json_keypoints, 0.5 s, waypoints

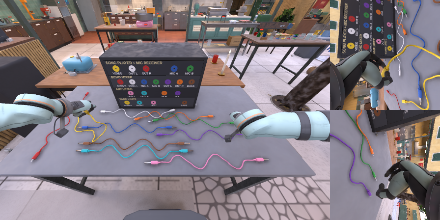R 476 -331 118, 7 -52 -85, 100 4 5, 13, tips 14 21 91, 15 57 92, 5 37 63. L 518 353 161, 37 39 -85, -78 63 -5, 3, tips 15 -27 90, 15 -48 92, 5 -38 53. Base. Head 0 35. Camera 173 0 524, 71 0 -71, 0 -100 0
{"right": {"points": [468.3, -268.3, 220.0, 459.8, -332.0, 117.3, 493.1, -330.5, 119.0], "thumb": [14.2, 21.0, 90.8], "index": [14.6, 57.4, 91.7], "middle": [5.2, 36.5, 62.6]}, "left": {"points": [474.1, 306.2, 263.0, 509.3, 359.7, 160.9, 526.8, 345.5, 162.0], "thumb": [14.8, -27.4, 89.7], "index": [15.5, -47.6, 91.6], "middle": [5.4, -37.6, 52.9]}, "base": [0.0, 0.0, 0.000], "head": [0.000, 0.609]}

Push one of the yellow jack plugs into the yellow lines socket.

{"right": {"points": [468.4, -268.4, 219.9, 459.9, -332.0, 117.2, 493.2, -330.5, 118.9], "thumb": [14.2, 20.9, 90.8], "index": [14.5, 57.6, 91.8], "middle": [5.2, 36.6, 62.8]}, "left": {"points": [523.1, 266.9, 196.8, 583.2, 289.2, 94.9, 588.7, 270.0, 95.9], "thumb": [17.0, -45.3, 79.7], "index": [19.4, -30.6, 78.6], "middle": [5.4, -37.7, 52.8]}, "base": [-0.2, 0.2, 0.000], "head": [-0.002, 0.608]}
